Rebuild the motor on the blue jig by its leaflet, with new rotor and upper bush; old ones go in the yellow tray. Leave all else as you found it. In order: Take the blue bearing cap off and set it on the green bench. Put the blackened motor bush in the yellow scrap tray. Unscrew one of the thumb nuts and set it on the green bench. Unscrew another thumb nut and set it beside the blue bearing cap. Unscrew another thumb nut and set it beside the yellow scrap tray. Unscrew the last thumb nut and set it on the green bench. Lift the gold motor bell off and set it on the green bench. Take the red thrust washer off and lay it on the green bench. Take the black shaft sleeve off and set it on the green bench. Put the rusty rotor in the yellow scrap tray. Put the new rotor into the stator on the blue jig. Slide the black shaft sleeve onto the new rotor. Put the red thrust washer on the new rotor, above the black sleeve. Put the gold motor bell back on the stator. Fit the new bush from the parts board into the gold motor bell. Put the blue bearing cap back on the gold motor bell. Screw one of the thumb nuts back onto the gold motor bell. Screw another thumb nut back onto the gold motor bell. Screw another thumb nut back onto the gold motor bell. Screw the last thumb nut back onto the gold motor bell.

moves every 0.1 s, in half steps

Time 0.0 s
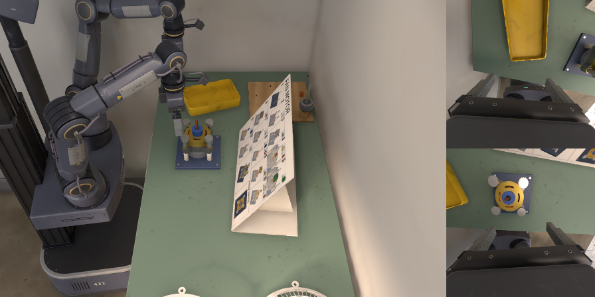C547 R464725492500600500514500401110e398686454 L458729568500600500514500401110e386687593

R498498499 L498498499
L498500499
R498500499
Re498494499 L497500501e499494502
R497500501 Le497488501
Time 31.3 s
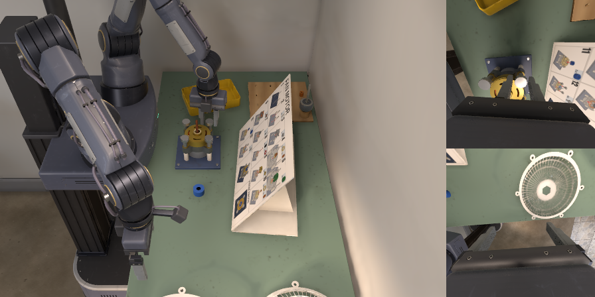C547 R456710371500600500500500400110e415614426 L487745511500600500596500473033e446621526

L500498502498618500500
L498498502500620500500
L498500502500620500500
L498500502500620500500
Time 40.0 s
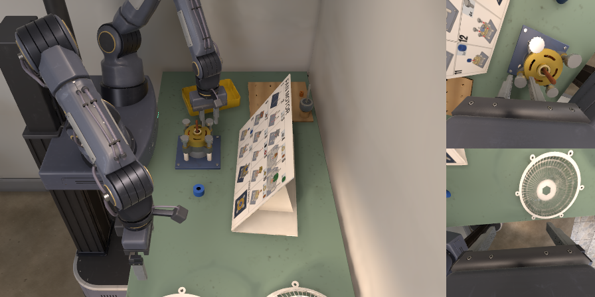C547 R456710371500600500500500400110e415614426 L487745511500600500401500483033e463625553

L498498502500620500500
L498498502500620500500
L500500502500620500500
L500500502500618500500
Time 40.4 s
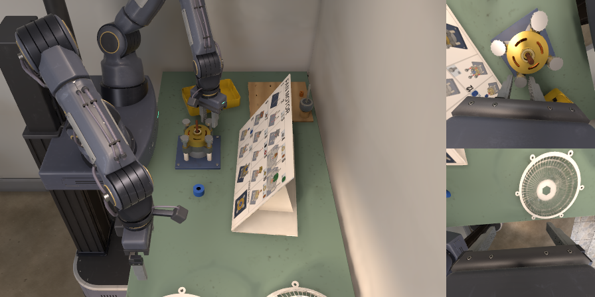C547 R456710371500600500500500400110e415614426 L487745511500600500426500567033e468629560

L498500502500620500500
L498498502500618500500
L497500504500620500500
L498500502498618500500
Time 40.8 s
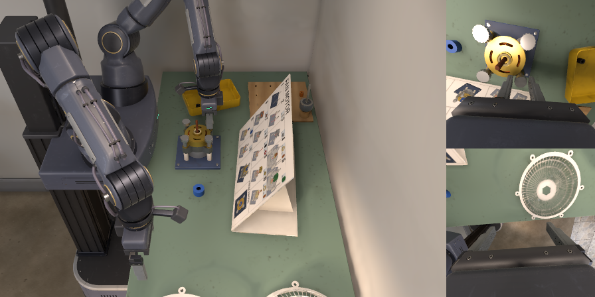C547 R456710371500600500500500400110e415614426 L487745511500600500505500600033e473634567

L498500502498622500500
L498498502500620500500
L498498502500614500467
L498500502500582500500
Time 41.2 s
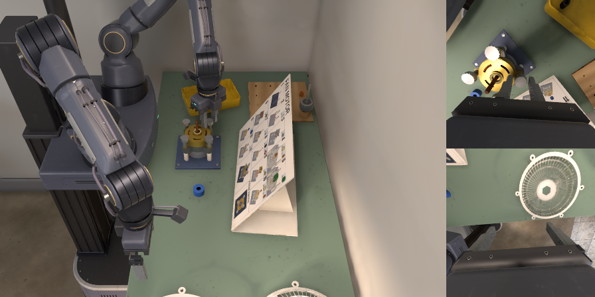C547 R456710371500600500500500400110e415614426 L487745511500600500578500562033e477639573

L498500502500546500500
L498498502500518500500
hold
hold
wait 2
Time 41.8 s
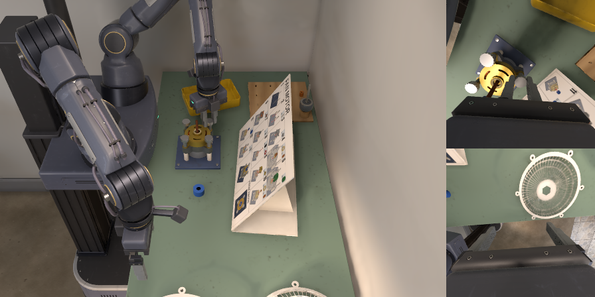C547 R456710371500600500500500400110e415614426 L487745511500600500586500552024e478641574

L498498502500466500500
L498498502500428500500
L498498502500402500500
L498498502500388500500
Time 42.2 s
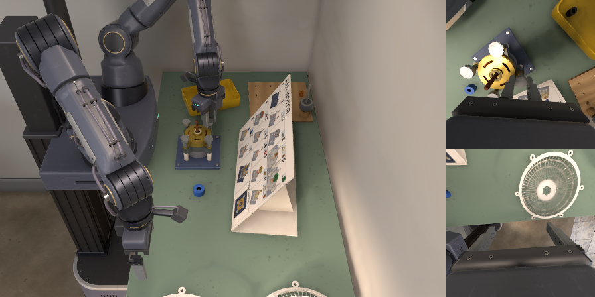C547 R456710371500600500500500400110e415614426 L487745511500600500555500584024e476637571

L498498502500380500500
L498498502500380500500
L498498502500382500500
L498498502500382500500
